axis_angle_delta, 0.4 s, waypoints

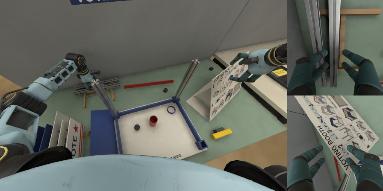R 488 -397 311, 52 -7 -85, -85 0 -52, 56, tips 19 -37 131, 19 36 131, -19 36 131, -19 -36 131. L 541 400 67, -1 1 -100, -94 -34 0, 34, tips 19 25 131, 19 -25 131, -19 -25 131, -19 25 131. Base. Camera 124 4 609, 55 4 -83, 7 -100 0

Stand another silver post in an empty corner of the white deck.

right position: 0.0 0.0 0.0; rotation: 0.43 -0.88 0.21 0.1; gripper: 5.7; thumb: 0.0 -0.1 0.0; index: 0.0 0.0 0.0; middle: 0.0 0.0 0.0; ring: 0.0 -0.1 0.0
left position: 0.8 -2.5 -3.1; rotation: -0.01 -0.41 -0.91 0.9; thumb: 0.0 -0.1 0.0; index: 0.0 0.0 0.0; middle: 0.0 -0.1 0.0; ring: 0.0 0.0 0.0
base: 0.0 0.0 0.0
